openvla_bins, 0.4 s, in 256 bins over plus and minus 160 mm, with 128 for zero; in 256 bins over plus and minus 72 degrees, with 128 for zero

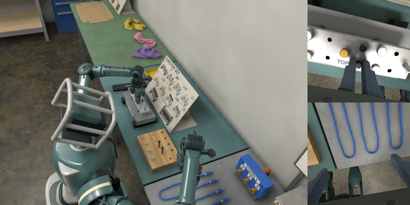R 130 294 1003, -5 73 69, 40 64 -66, 110. L -97 -12 1489, -5 73 68, 38 64 -67, 11. Base. Camera 1140, 5 -73 -68

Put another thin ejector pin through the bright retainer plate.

128 128 128 128 128 128 255 128 123 124 129 128 128 58 128 128 128
